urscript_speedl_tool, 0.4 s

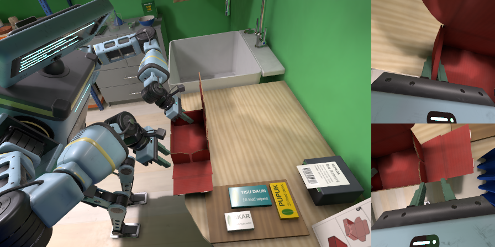R -144 566 422, 43 90 10, 8 7 -99, 38. L -68 631 671, 60 80 2, 5 -2 -100, 9. Base. Camera 1460, -10 69 71, 99 14 0

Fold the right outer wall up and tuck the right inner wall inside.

speedl(in_tool([-0.081, 0.148, 0.101, 0.13, 0.10, -0.01]), a=5) # right
rq_move(132) # right
speedl(in_tool([0.001, 0.002, 0.001, 0.01, 0.00, 0.01]), a=5) # left
rq_move(241) # left
set_base([0.000, 0.000, 0.000])
